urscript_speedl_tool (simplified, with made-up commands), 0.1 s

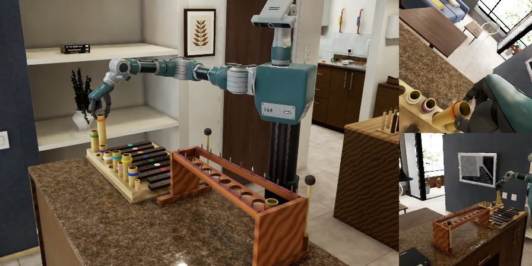R -411 448 1557, 0 100 0, -80 -1 -59, 14, tips 15 27 124, 16 69 125, 6 44 63, -10 41 57, -22 41 51. Base. Camera 663, 0 32 95, 100 -1 0

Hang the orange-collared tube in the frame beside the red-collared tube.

speedl(in_tool([0.063, -0.152, -0.104, -0.08, -0.06, -0.03]), a=5)
rq_move(255)
set_thumb([0.000, 0.000, 0.000])
set_index([0.000, 0.000, 0.000])
set_middle([0.000, 0.000, 0.000])
set_ring([-0.009, 0.015, -0.014])
set_little([0.000, 0.000, 0.000])
set_base([0.000, 0.000, 0.00])
